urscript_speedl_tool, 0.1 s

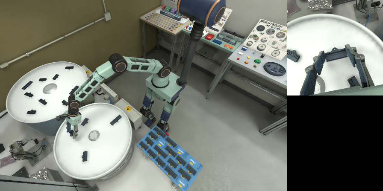R -531 947 347, -33 86 -38, -77 -1 64, 62. Base. Camera 1011, -2 82 57, 100 3 0

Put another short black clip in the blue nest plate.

speedl(in_tool([-0.067, -0.262, -0.053, 0.00, 0.00, 0.00]), a=5)
rq_move(149)
set_base([0.000, 0.000, 0.00])
